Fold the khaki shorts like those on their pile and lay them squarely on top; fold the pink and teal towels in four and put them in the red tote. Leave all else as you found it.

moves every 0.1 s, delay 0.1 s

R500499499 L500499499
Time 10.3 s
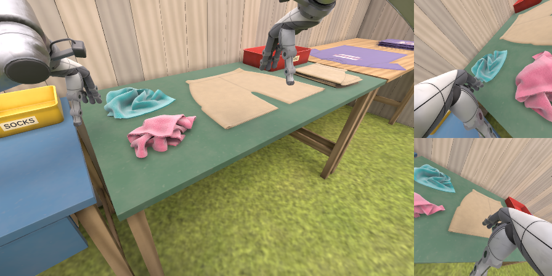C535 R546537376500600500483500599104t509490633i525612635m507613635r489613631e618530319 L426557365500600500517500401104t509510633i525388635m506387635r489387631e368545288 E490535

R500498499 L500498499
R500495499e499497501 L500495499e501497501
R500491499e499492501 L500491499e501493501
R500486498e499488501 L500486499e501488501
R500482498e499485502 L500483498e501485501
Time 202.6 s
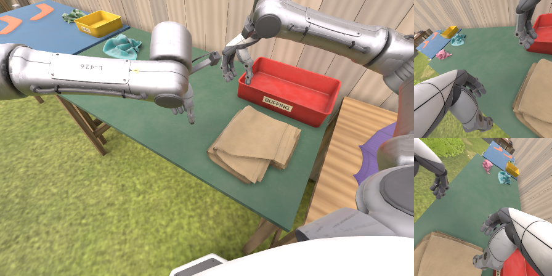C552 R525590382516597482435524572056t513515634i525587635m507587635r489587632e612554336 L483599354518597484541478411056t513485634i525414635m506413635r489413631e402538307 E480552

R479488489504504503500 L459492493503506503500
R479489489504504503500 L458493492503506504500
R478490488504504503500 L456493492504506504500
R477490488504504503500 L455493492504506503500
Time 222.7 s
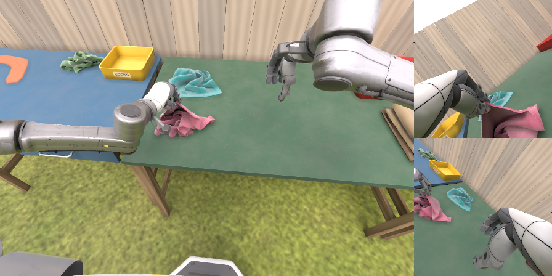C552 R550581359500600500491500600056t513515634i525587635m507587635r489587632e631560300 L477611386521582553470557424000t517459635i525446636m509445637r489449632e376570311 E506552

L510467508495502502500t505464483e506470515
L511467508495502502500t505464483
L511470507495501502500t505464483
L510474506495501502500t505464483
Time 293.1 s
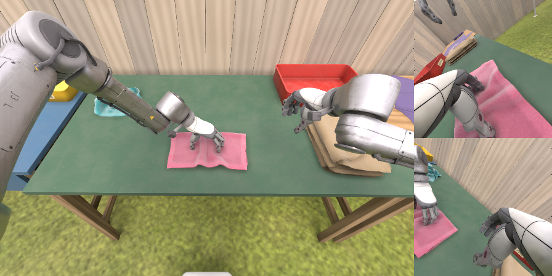C549 R568602358497599515482485597048t513518634i525583635m507583635r489583631e646573276 L501653371501600500400501502088t510499635i524397636m507393635r489399631e429540336 E500549

L498503499t499500500r500501500
L498502499t499501500
Li500502500r500502500
hold
Lt500502499i500501500
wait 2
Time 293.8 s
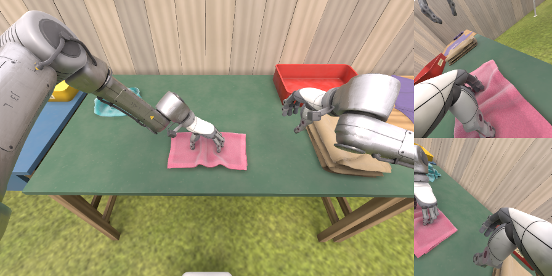C549 R568602358497599515482485597048t513518634i525583635m507583635r489583631e646573276 L501653371500600500400500502090t510501634i524396635m507393635r489401631e429539336 E500549

Li500502500
Lr500501500
Lm499502500
Li500503500
Lr500501500
Lt500499500
L498502499m500502501r500501500
hold
Li501503501r500501500
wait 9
R498500499500498500500t501505500i500497500m500496500r500496500 L498501498t500492501i500507501m499504500
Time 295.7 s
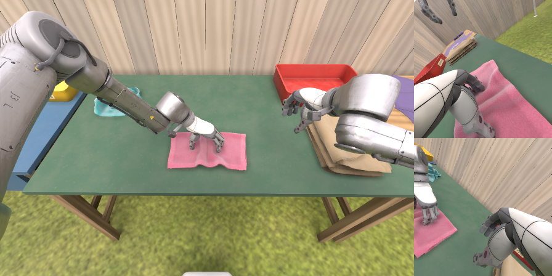C549 R568602358497599515482485597048t513518634i525583635m507583635r489583631e646573276 L501653371501600500400501502089t510501634i525398635m507394635r489403631e429540336 E500549

R498502498500495500500t501506500i500496500m500495500r500495500 L498498498t501480501i500513501m499508500
R497503498500492499500t501506500i500496500m500495500r500495500 L499494499t502468499i499519500m499511500
R496504497499490499500i500496500m500497500r500497500 L499491499t502467497i499519499m500511500r500502500
R495506497499487499500t500503499i500499500m500499500r500498500 L500488499t502472493i499519497m500514499r500506500
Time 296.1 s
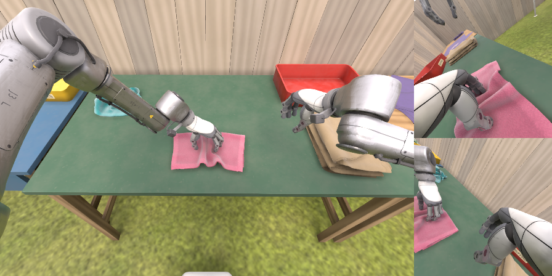C549 R567604357496599513470486594037t514525634i525578635m507577635r489578631e647572274 L501650371500600500400500502039t516468633i524418635m506407635r489404631e429537336 E500549

R494508497499485500500t501509498i500496499m500497499 L499486499t501477492i500521496m500519498r500509500
R493509497499485500500t500499500i500499500m500499500 L500486499t500483493i500518496m500518498r500510500
R492510497499485499500t500498500 L500487499t499489496i500513497m500513498r500511500
R492510497500485499500 L500489499t498497500i500506499m500508499r500511500
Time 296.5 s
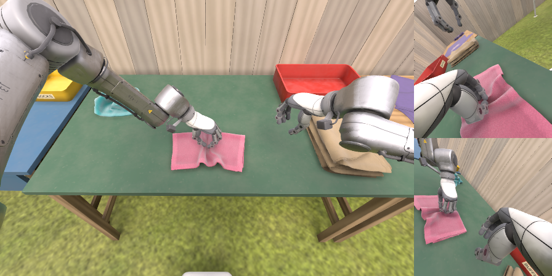C549 R564609356494599511449488585034t515526634i525577635m507576635r489577631e648570273 L501645371500600500400500502001t519450626i524438631m506427633r489417631e429533335 E500549

R491510498500485500500t500498500 L500490499t495525508i501486504m500497502
R491510498499486500500 L500491499
R493507498499491500500
hold
